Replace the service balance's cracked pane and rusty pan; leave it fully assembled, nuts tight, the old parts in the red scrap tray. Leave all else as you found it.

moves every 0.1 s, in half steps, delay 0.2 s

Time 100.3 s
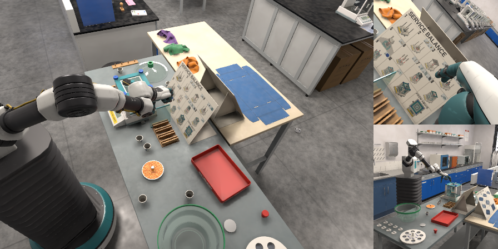C550 R484695450512598514561482577096t515488623i523606624m506606625r490540566l479539560e434607366

R504508470503500496500
R504508466504500495500
R505510463503500494500
R503512460503500494500
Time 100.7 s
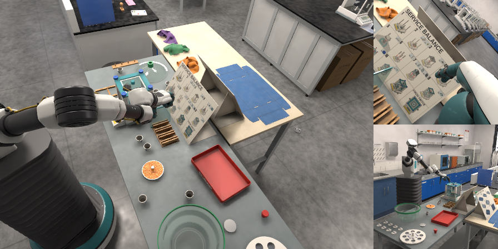C550 R486697445514598516560479577096t515488623i523606624m506606625r490540566l479539560e435610360

R502514458505500493500
R502516458505502493500
R499520457505502493500
R496522456504502491500
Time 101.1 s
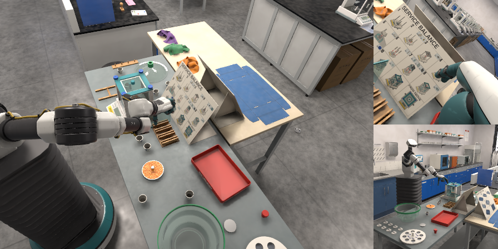C550 R487700437519596519559473576096t515488623i523606624m506606625r490540566l479539560e437616349

R495522455506502490500
R492522456506502490500
R490524457506502490500
R487526459506504490500
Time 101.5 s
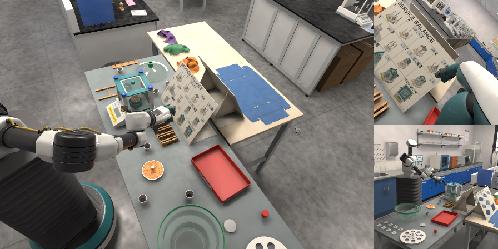C550 R488705429524594522559467574096t515488623i523606624m506606625r490540566l479539560e436626337

R483526461506506490500
R481526465506506490500
R479526466505506488500
R476526470505506488500
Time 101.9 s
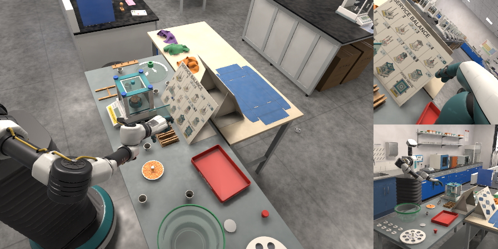C550 R486711421531591525558460571096t515488623i523606624m506606625r490540566l479539560e433640324

R474524473505508488500
R471524477503510489500
R470522478503510489500e442600466
R469520481504510491500e436610471
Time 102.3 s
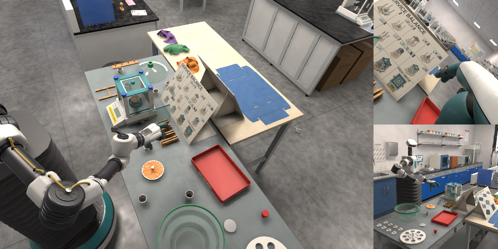C550 R482716415540588527558453567096t515488623i523606624m506606625r490540566l479539560e426657314

R468518483504512491500e429612480
R467516486502514492500e435596490
R466516489501514493500
R468512492501514493500
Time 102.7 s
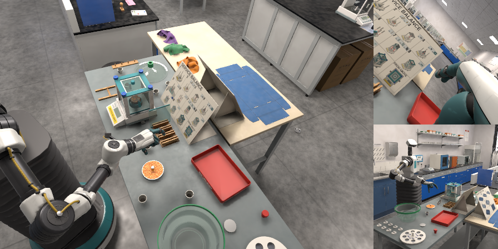C550 R476720410547584525560448561096t515488623i523606624m506606625r490540566l479539560e415676309

R467510493499514494500
R465508494500516496500
R465508494499516498500
R465506494499516498500
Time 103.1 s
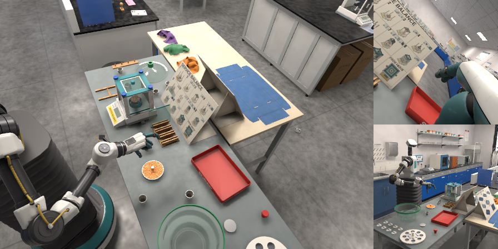C550 R470723407553582521563445555096t515488623i523606624m506606625r490540566l479539560e401694309

R465504494497514499500
R468504495497516499500
R469502497498514501500
R469502497497514504500
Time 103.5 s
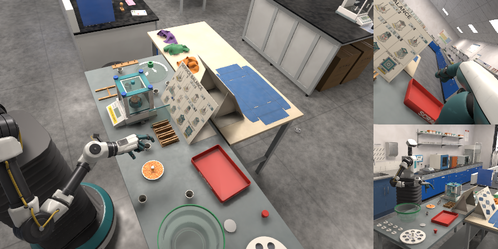C550 R464724405556582515568445548096t515488623i523606624m506606625r490540566l479539560e386708315

R468502495497514504500
R469502497497514504500
R469500497496512505500
R471500498497510506500
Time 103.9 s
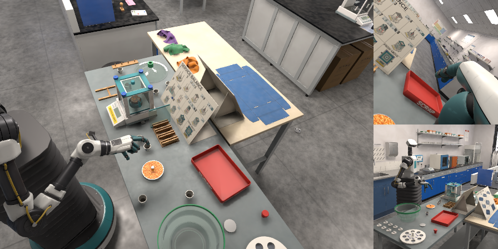C550 R458725403556583508573447542096t515488623i523606624m506606625r490540566l479539560e373718323

R473500497497510506500
R476500497497508506500
R477500499497508506500
R479498500498506505500
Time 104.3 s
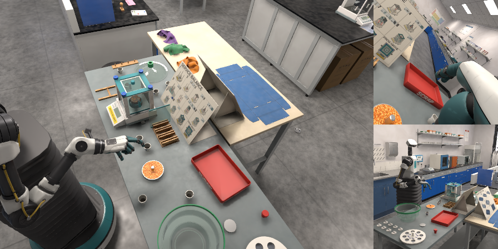C550 R452725402553585502578450537096t515488623i523606624m506606625r490540566l479539560e362724332

R481500499498506505500
R484498500498506505500
R486500499
R488498502499504503500
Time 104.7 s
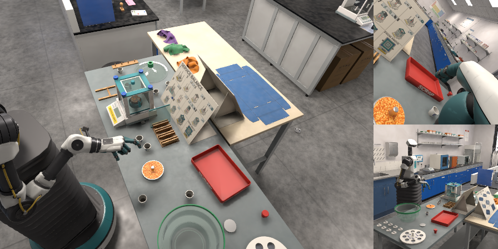C550 R448726401550587499582454535096t515488623i523606624m506606625r490540566l479539560e355726338

R489500501499502503500
R495498503499502503500
R496498502
hold
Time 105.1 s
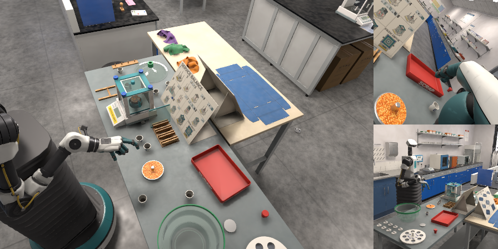C550 R446726400548588497583456533096t515488623i523606624m506606625r490540566l479539560e351727343

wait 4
R502498504
hold
hold
hold
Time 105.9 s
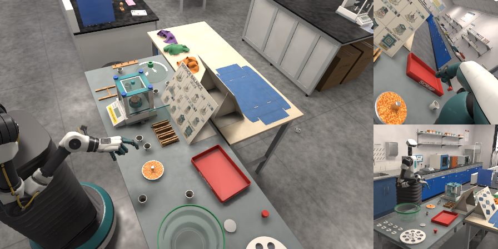C550 R446726400547588497584456533096t515488623i523606624m506606625r490540566l479539560e351727343

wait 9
B500500501
B500502509
B500506523
B499511539
B499515553
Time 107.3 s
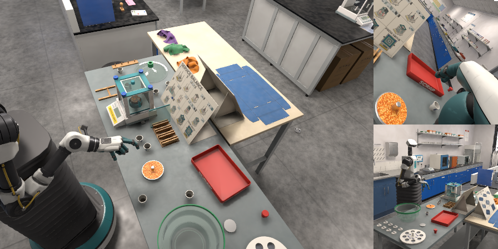C550 R446726401547588498583456534096t515488623i523606624m506606625r490540566l479539560e352727343

B498517564
B498518569
B498519571
B498519569
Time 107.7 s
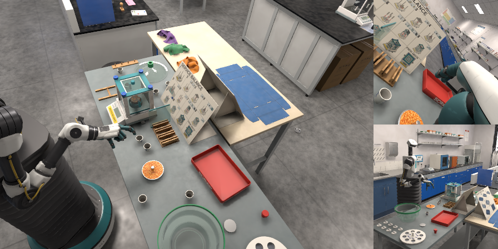C550 R438726422547588504578456545096t515488623i523606624m506606625r490540566l479539560e353727352

B498516560
B499513549
R498498501 B499509534
B500505518
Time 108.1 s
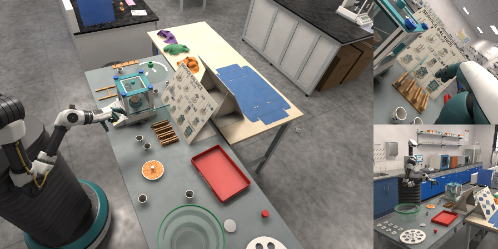C550 R424726448545588513567456560096t515488623i523606624m506606625r490540566l479539560e355727361

hold
hold
hold
hold
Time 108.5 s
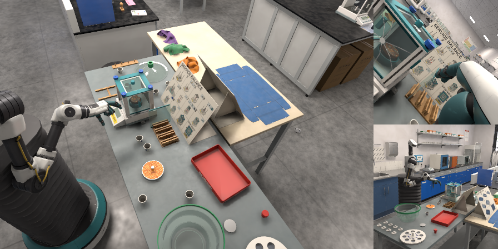C550 R418726456544588516563456564096t515488623i523606624m506606625r490540566l479539560e356727365

hold
R511474508501506502500t500508501i500489501m500492500
R530450513502510504500t500512501i500485501m500488500
R549422523505516504500t500513501i501487500m500488500
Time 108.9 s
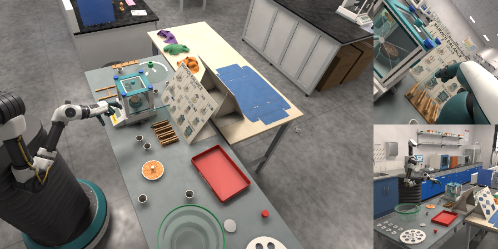C550 R419726455544588516563456564096t515488623i523606624m506606625r490540566l479539560e355727365

R557410533507516505500t500512500i501489500m500488500
R554404552507506508500t500513500i500488500m500488500
R545408569504492511500t500512500i500488500m500488500
R534418582498480517500t500512500i500495500m500488500
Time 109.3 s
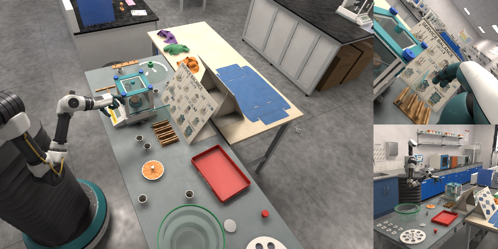C550 R428711460543589516571456556069t515504624i524586625m506590625r490540566l479539560e380727380

R525432587493472520500t500504500i500495500m500495500
R523444590491466521500t500503500i500497500m500495500
R523450590492464518500t500499500i500499500m500499500
R521458580495468516500t501510498i499495499m500494498r500500498l500500499
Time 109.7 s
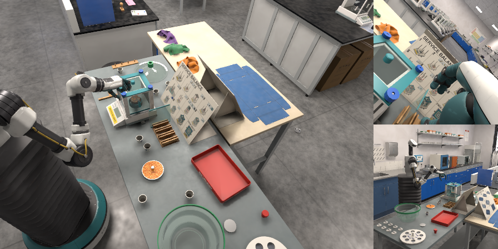C550 R434698474532593519568464564047t515516624i524578625m506578625r490540566l479539560e398719393

R516466566501474513500t500502500i500499500m500499500r500500499
R508480539502484508500t500510499i500495499m500495499r500500499l500500499
R500490516t499497501i500502501m500502501r500500501l500500501
Ri500502500l500500501
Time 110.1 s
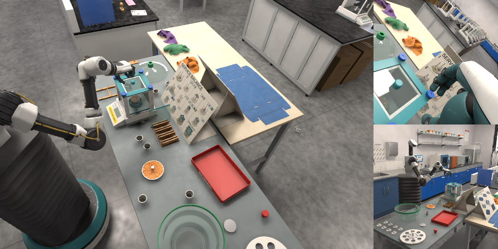C550 R438690489516597520556475579037t516521624i523573625m506574624r490540565l479539559e410708407

hold
Rt500498500
hold
R497500504500502500500
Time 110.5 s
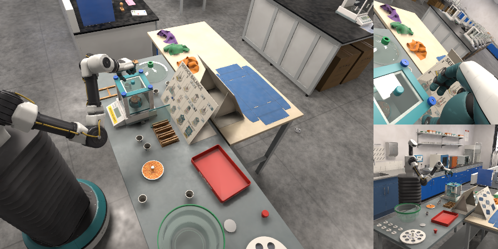C550 R439689491514597521554475580041t515519624i524575625m506575625r490540566l479539560e411707408

R502508515498510505500
R504520532496522509500
R506534552490534515500
R505544566485542518500
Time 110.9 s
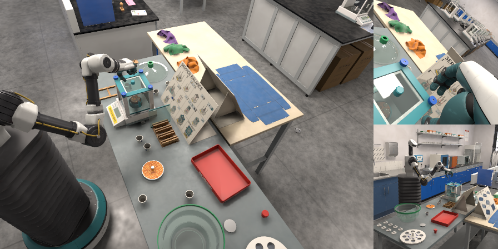C550 R439691493513597520558476578042t515518624i524575625m506575625r490540566l479539560e409708410

R502548574483548519500
R500548571482548517500
R497542557484542513500
R497532540489530509500
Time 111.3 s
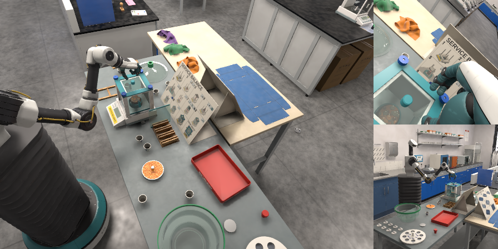C550 R440700506505600508580492560042t515518624i524575625m506575625r490540566l479539560e393709433

R496518523493518504500
hold
hold
hold
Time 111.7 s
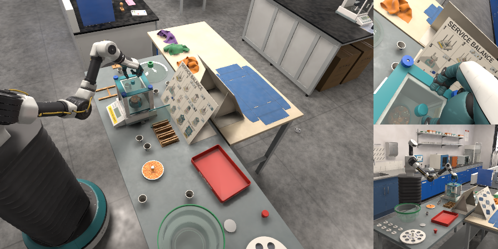C550 R440706513499600500590501544042t515518624i524575625m506575625r490540566l479539560e385703445

hold
hold
R496496497
R497494495
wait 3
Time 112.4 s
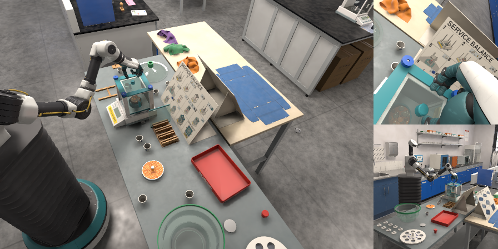C550 R440706513500600500590500544042t515518624i524575625m506575625r490540566l479539560e385703445

R494524497
R493546495
R493552495
R495536496
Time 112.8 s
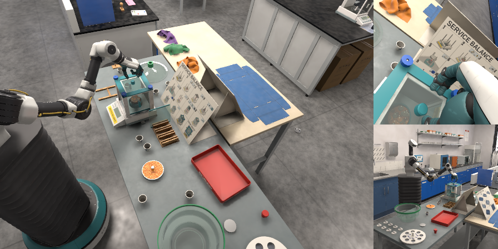C550 R440707512500600500590500544042t515518624i524575625m506575625r490540566l479539560e385704444

R496520497
hold
hold
Rt500505500i500496500m500495500
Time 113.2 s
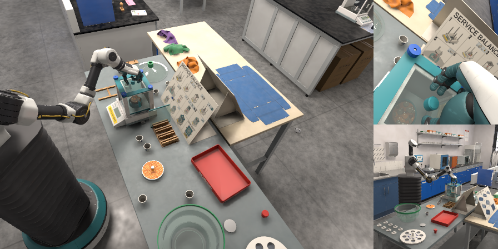C550 R439716512500600500590500544042t515518624i524575625m506575625r490540566l479539560e383708441

hold
Rt500505500i500496500m500495500
Rt500504500i500496500m500495500
Rt500504500i500496500m500495500
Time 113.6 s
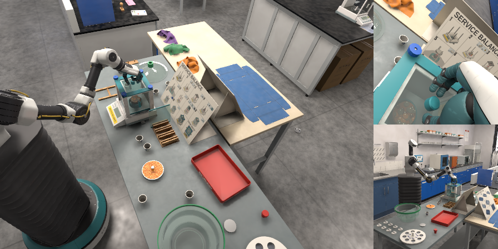C550 R439716512500600500590500544034t515523624i524572625m506571625r490540566l479539560e383708441

Rt500504500i500496500m500495500
Rt500504500i500496500m500495500
Rt500504500i500496500m500495500
Rt500504500i500496500m500495500
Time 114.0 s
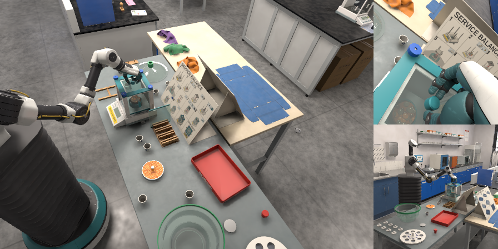C550 R439716512500600500590500544024t515527624i524567625m506565625r490540566l479539560e383708441

Rt500499500i500496500m500495500
Rt500499500i500496501m500499500
R497496499i500496500m500500499
Ri500495500
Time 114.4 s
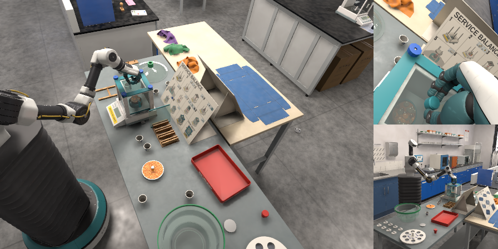C550 R439716512500600500590500544018t515528625i524562625m506561626r490540566l479539560e383708441

Rt500503499i500498499m500499499
Rt501510498i499496499m500495499r500500499l500500499
Rt501515496i499494498m500493498r500500497l501500497
hold
Rt501516495i499492497m500493497r500500497l501501497
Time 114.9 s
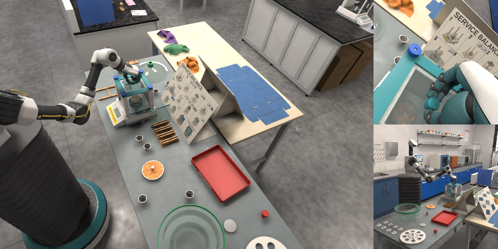C550 R439716512500600500590500544016t515528624i524559626m506560625r490540566l478539560e383708441

Rr500500497l501500497
Rr500500497l501500498
Rt501515496r500500497l500500498
hold
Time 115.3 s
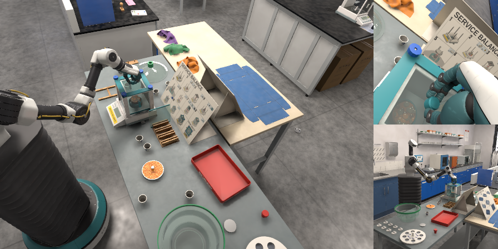C550 R439716512500600500590500544014t515530624i524559625m506560625r490540562l479539556e383708441

R497484499r500501497l500500498
R497464499
R502444492503496501500l500501498
R511434478505492502500r499501498
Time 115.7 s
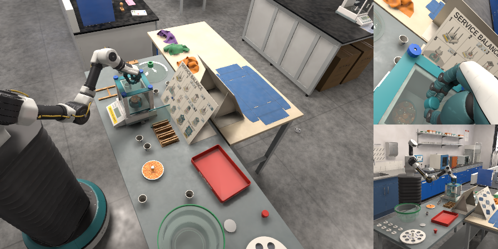C550 R439714512500600500590500544014t515530624i524559625m507560625r491541558l479539553e383707442

R529436454509488504500t502517494i498492497m499492496
R550444429510484506500t502519494i498491497m499490496r499501499l500501499
R562454409506482503500t502521493i498490496m499490495r500502499
R559464396502484499500
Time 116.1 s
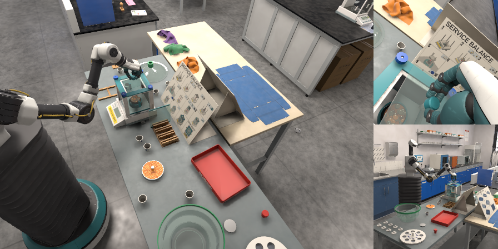C550 R443704507498600504587500549014t515530624i524559625m506559625r490542556l479541552e389705440

R547476391494492494500l500501500
R537488388488500491500
R530502390483506486500
R527518391480512484500
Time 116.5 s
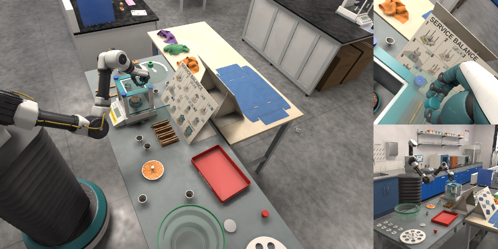C550 R455698487499600503583499556013t515530624i524558625m506559625r490543556l478542551e411703418

R532538400477516483500
R541556413475518484500
R552572432479516491500
R561584453483514498500
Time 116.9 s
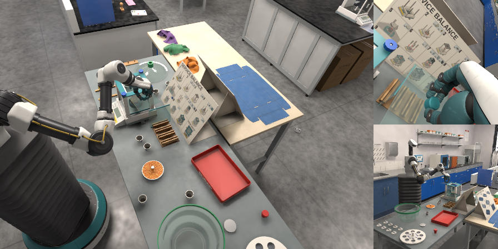C550 R463705463511599487587497549013t515530624i524558625m506559625r490543556l478542551e424695387

R567590472489508506500
R568596490499504510500
R565596505509500513500
R563596520520498512500
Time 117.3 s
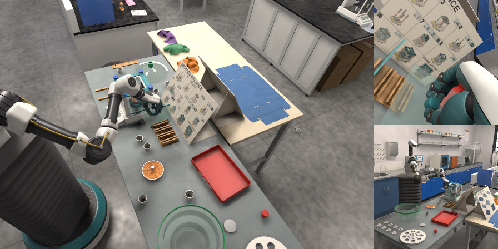C550 R475721456509597479590502543013t515530624i524558625m506559625r490543556l478542551e424695382

R556586526528498510500
R547570527530498504500
R532546521524498503500
R514520513
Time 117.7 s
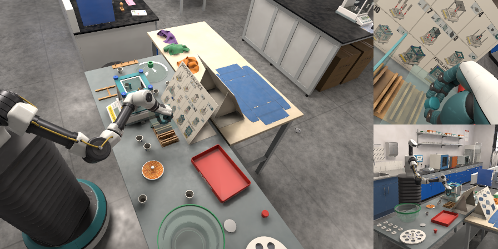C550 R486739460500600491590504544013t515530624i524558625m506559625r490543556l478542551e421699385

hold
hold
hold
hold
